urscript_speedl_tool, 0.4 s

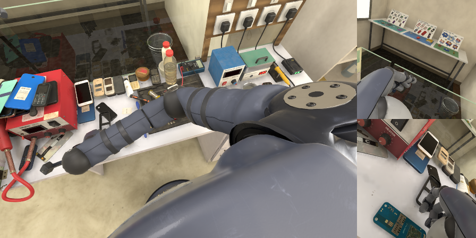R -301 638 207, 6 100 2, -32 0 95, 28, tips 16 17 106, 16 77 107, 6 44 70, -10 41 62, -21 39 56. L -342 157 311, 42 57 70, 83 6 -55, 96, tips 15 12 123, 21 -106 124, 4 -106 125, -13 -107 122, -28 -104 102. Base. Head -35 62. Camera 662, 0 89 46, 100 0 0

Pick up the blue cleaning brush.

speedl(in_tool([-0.024, 0.017, -0.053, -0.02, 0.00, -0.28]), a=5) # right
rq_move(181) # right
set_thumb([0.000, 0.000, 0.000]) # right
set_index([0.000, 0.000, 0.000]) # right
set_middle([0.000, -0.001, 0.005]) # right
set_ring([0.000, -0.001, 0.004]) # right
set_little([-0.001, 0.000, 0.006]) # right
speedl(in_tool([0.000, 0.000, 0.000, 0.00, 0.00, 0.00]), a=5) # left
rq_move(0) # left
set_thumb([0.000, 0.000, 0.000]) # left
set_index([0.000, 0.000, 0.000]) # left
set_middle([0.000, 0.000, 0.000]) # left
set_ring([0.000, 0.000, 0.000]) # left
set_little([0.000, 0.000, 0.000]) # left
set_base([0.000, 0.000, 0.000])
set_head([0.00, 0.00])
